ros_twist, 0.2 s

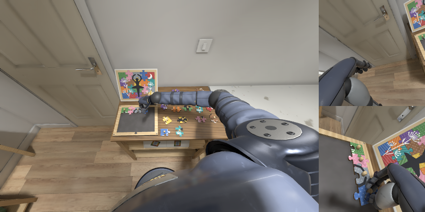R 577 -134 35, 6 0 -100, 89 46 5, 7, tips 16 35 125, 23 57 125, 6 57 126, -10 40 65, -22 39 58. L 351 356 385, 0 0 -100, -100 0 0, 96, tips 15 12 123, 21 -106 124, 4 -106 125, -13 -107 122, -28 -104 102. Base. Head -26 54. Camera 116 -32 698, 53 -26 -81, -44 -90 0

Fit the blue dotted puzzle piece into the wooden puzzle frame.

right_twist: {linear: {x: 0.000, y: -0.001, z: -0.016}, angular: {x: 0.00, y: 0.00, z: 0.00}}
right_gripper: {position: 0.004}
right_thumb: {thumb_x: 0.000, thumb_y: 0.000, thumb_z: 0.000}
right_index: {index_x: 0.000, index_y: 0.000, index_z: 0.000}
right_middle: {middle_x: 0.000, middle_y: 0.000, middle_z: 0.000}
right_ring: {ring_x: 0.000, ring_y: 0.000, ring_z: 0.000}
right_little: {little_x: 0.000, little_y: 0.000, little_z: 0.000}
left_twist: {linear: {x: 0.000, y: 0.000, z: 0.000}, angular: {x: 0.00, y: 0.00, z: 0.00}}
left_gripper: {position: 0.096}
left_thumb: {thumb_x: 0.000, thumb_y: 0.000, thumb_z: 0.000}
left_index: {index_x: 0.000, index_y: 0.000, index_z: 0.000}
left_middle: {middle_x: 0.000, middle_y: 0.000, middle_z: 0.000}
left_ring: {ring_x: 0.000, ring_y: 0.000, ring_z: 0.000}
left_little: {little_x: 0.000, little_y: 0.000, little_z: 0.000}
cmd_vel: {linear: {x: 0.000, y: 0.000}, angular: {z: 0.00}}
head: {pan: 0.00, tilt: 0.00}
